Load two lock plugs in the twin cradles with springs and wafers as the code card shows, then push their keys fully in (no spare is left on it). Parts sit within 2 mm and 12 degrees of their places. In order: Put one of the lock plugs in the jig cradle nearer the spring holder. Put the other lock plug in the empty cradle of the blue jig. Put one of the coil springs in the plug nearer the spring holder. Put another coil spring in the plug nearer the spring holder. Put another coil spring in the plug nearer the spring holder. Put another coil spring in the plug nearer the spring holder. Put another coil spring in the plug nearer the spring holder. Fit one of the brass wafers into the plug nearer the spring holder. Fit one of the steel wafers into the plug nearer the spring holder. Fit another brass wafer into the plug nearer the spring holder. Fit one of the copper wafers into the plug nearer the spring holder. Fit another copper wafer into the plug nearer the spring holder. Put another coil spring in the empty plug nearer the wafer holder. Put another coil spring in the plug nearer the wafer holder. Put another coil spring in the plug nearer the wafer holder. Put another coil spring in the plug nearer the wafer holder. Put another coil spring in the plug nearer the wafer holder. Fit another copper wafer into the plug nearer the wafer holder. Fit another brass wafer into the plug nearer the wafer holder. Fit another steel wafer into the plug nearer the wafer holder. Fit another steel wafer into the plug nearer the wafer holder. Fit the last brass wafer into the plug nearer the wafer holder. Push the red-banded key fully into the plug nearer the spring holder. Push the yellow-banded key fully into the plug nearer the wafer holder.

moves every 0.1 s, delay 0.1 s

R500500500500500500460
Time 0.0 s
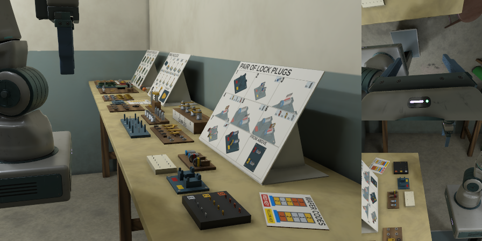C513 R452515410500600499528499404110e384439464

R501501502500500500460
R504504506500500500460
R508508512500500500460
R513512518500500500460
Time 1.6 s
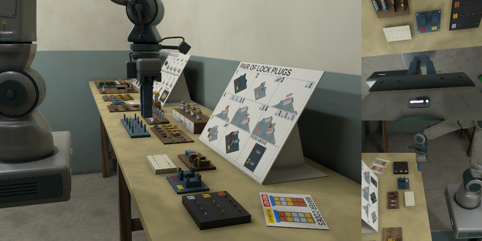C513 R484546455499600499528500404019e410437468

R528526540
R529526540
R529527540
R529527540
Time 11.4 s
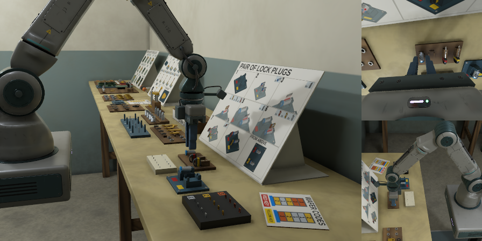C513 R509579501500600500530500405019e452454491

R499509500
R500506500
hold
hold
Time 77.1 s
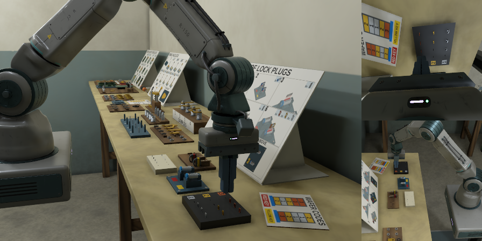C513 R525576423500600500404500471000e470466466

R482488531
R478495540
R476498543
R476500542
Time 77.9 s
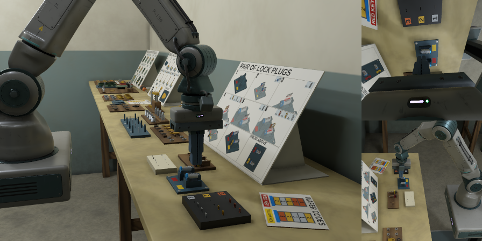C513 R509571451501600500404501471000e452452480

R491504516
R495506509500500501500
R498506504
R500506500
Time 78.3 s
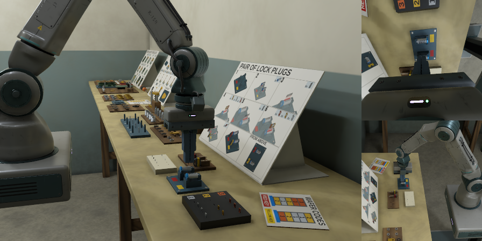C513 R506573456500600500404500471000e450451482

R500504499
hold
R499502500
R498502499
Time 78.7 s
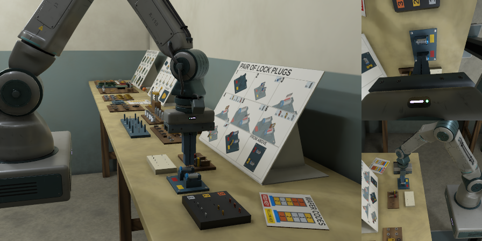C513 R507574456500600500404500471000e452452482

hold
hold
R501502500
hold
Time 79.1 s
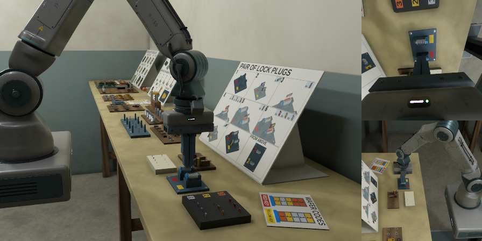C513 R506575455500600500404500471000e452452482

R501502499
hold
R500501500
hold
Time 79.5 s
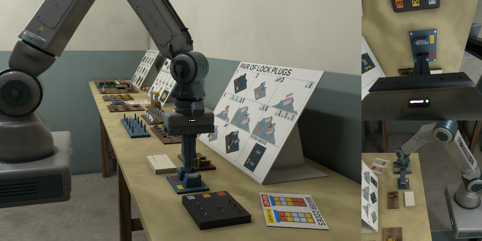C513 R506576455500600500404500471000e452452482

hold
R500500500500500500512
hold
hold
hold
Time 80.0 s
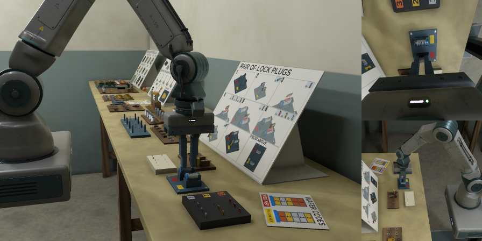C513 R506576455500600500404500471012e452452482

hold
hold
R500496500
R501491498
R505489490
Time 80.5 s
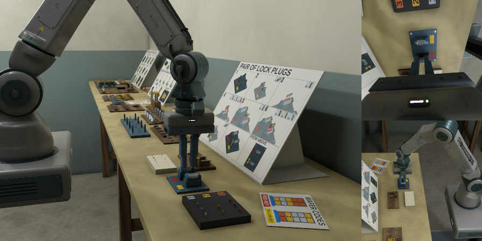C513 R506575455500600500404500471012e452452482

R511491480
R518495467
R523498459e521513486
R525500453e525517483
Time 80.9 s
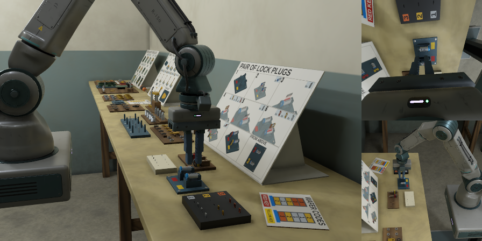C513 R510572448500600500404500471012e454453479

R526500452e526518480
R525500453e524518477
R524501456500500499500e522518477
R520506463
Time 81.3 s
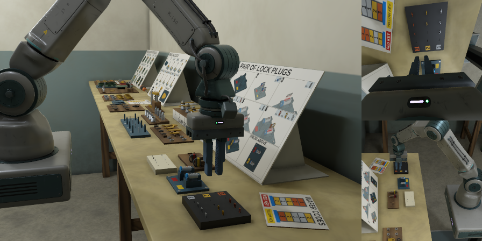C513 R522571427499600500404499471012e466462469

R515511471
R509517484
R504519494
R501515499
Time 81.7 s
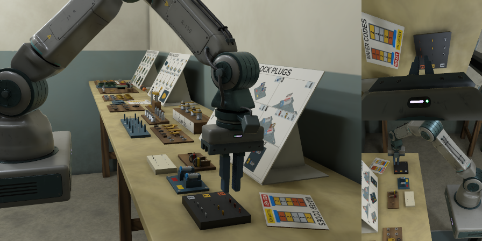C513 R527575417500600500404500471012e471467464

R499510500
hold
R500502500
R500500500
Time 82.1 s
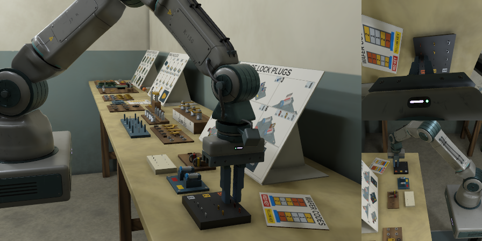C513 R527580417500600500404500471012e473469463

hold
hold
R500500500500500500488
hold
hold
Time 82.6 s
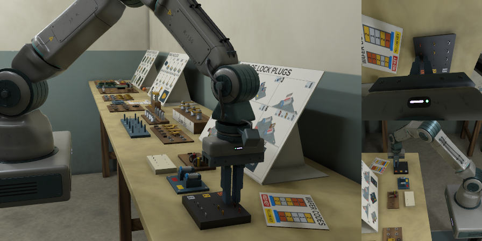C513 R527580417500600500404500471000e473469463

hold
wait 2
R500496500
R500490501
R498482504
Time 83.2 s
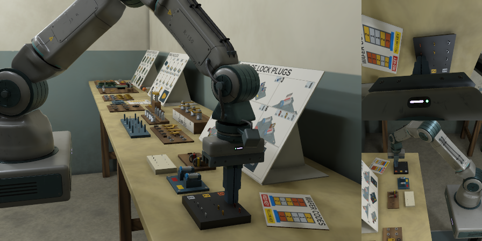C513 R527580417500600500404500471000e473469463

R496477509
R489482522
R482490536
R476497546
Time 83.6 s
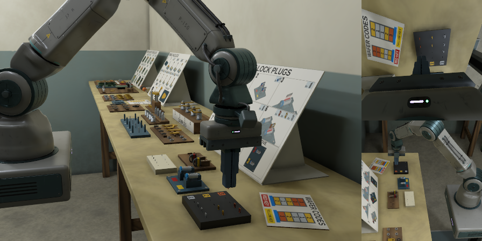C513 R525572421500600500404500471000e468464467

R475498548
R476500547
R478500543
R481500538
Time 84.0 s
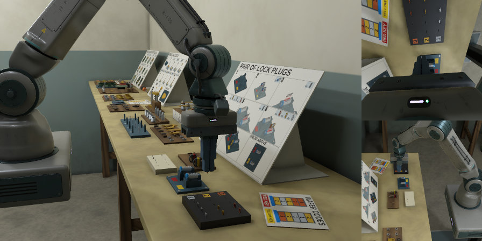C513 R514572442501600500404501471000e456454478

R484500532
R487502526
R490503520
R494505511
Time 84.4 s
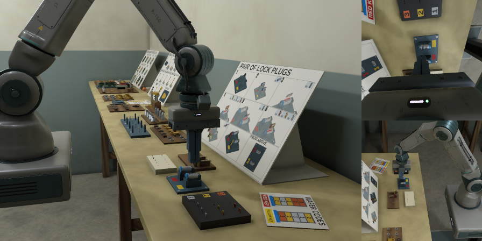C513 R508572454501600500404501471000e451452482

R497507505
R500506500
R500504499
hold
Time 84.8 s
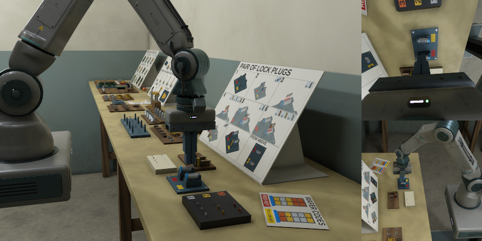C513 R507574456500600500404500471000e452452483

R499502500
R499502499
R498502499
R499503499
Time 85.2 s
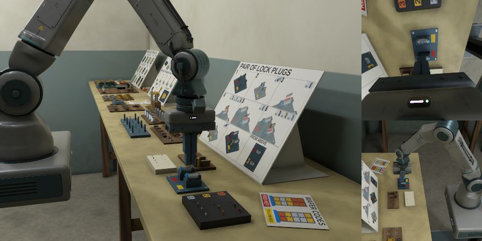C513 R507574456501600500404501471000e452452482

hold
R501501500
R501501500
R501502500
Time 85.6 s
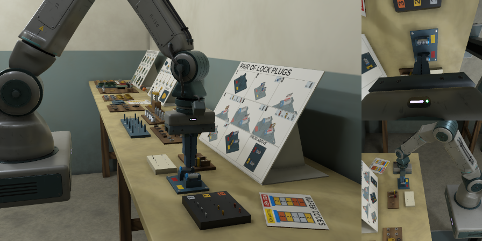C513 R507575456500600500404500471000e452452482

R500502500
hold
R500501500
hold
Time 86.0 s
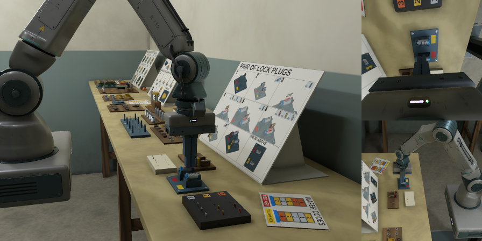C513 R507576456500600500404500471000e453453482

R500500500
hold
hold
R500500500500500500512
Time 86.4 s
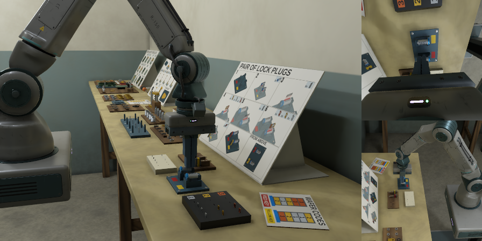C513 R507576456500600500404501471000e453453482

hold
hold
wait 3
R500495500
R499491501500498500500
